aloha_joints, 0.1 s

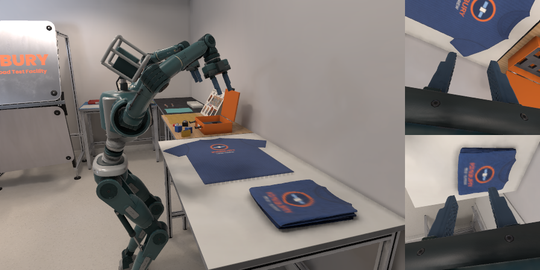R joints 156 51 -122 88 -75 105 -79, 442 -374 453, 31 -26 -92, 93 28 23, 45. L joints 151 28 -114 87 -57 87 -117, 465 132 457, 41 -2 -91, -18 98 -10, 45. Torso joints 370. Base. Camera 42 -1416 581, 27 92 -28, 96 -28 -1
[2.634, 0.490, -1.996, 1.521, -1.004, 1.510, -2.041, 0.41, 2.724, 0.884, -2.135, 1.541, -1.316, 1.837, -1.372, 0.41, 0.370, 0.000, 0.000, 0.000]

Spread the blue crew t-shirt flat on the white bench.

[2.625, 0.523, -2.015, 1.564, -1.005, 1.487, -1.981, 0.41, 2.688, 0.904, -2.113, 1.570, -1.321, 1.834, -1.203, 0.41, 0.371, 0.000, 0.000, 0.000]
